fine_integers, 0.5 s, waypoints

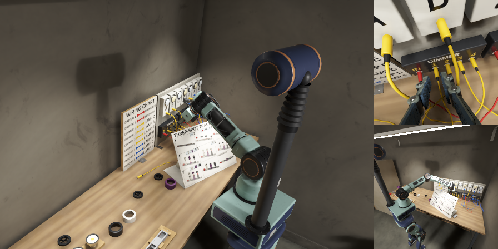R 731 -283 147, 59 15 -80, 24 -97 0, 25. Base. Camera -340 906 1036, 56 -68 -48, -73 -68 10
73100,-28282,14706,-28836,-3473,-9684,2535,0,0,0

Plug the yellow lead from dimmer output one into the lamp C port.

65785,-29977,25739,-29693,-8744,-2125,2533,0,9,0
